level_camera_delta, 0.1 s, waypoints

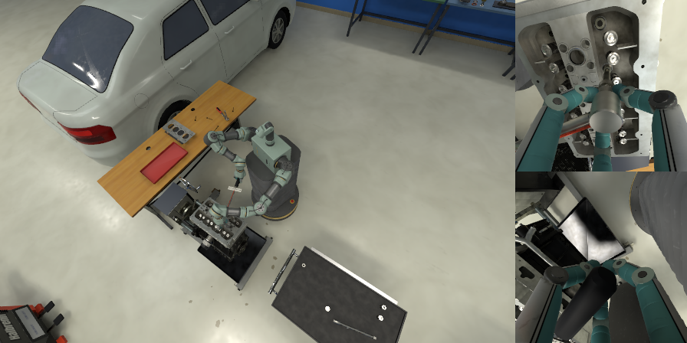R -289 1598 831, -17 98 -12, 96 14 -24, 4, tips 0 -10 146, 9 6 147, -8 4 146. L -390 1526 442, -7 99 -8, -25 -10 -96, 15, tips 0 24 145, 11 -5 146, -10 -3 146. Base. Camera 2515, -7 87 49, 100 9 0

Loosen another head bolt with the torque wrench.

R500508499500500501496t500502499i500500500m502499500 L499507499501500501512t499465479i473522475m531525467 B500501500
